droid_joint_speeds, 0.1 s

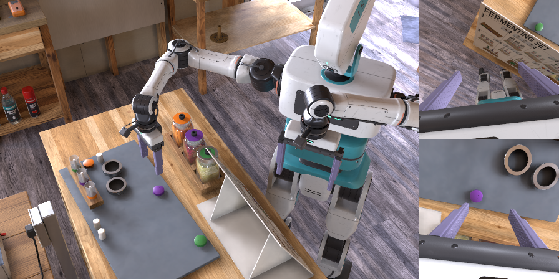R joints 61 92 -60 101 -88 91 40, 358 -521 123, 0 1 -100, -52 -86 0, 92. L joints 128 9 -97 71 -54 102 -117, 440 18 375, 0 0 -100, 0 -100 0, 128. Torso joints 406. Base. Camera 1362 165 1374, -66 -30 -69, -41 91 -1

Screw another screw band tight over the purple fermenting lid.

[-0.07, -0.42, 0.00, -0.89, -0.24, -0.03, -1.79, 0.28, 0.00, 0.01, 0.00, 0.00, 0.00, 0.00, 0.00, 0.00, 0.000, 0.000, 0.000, 0.00]
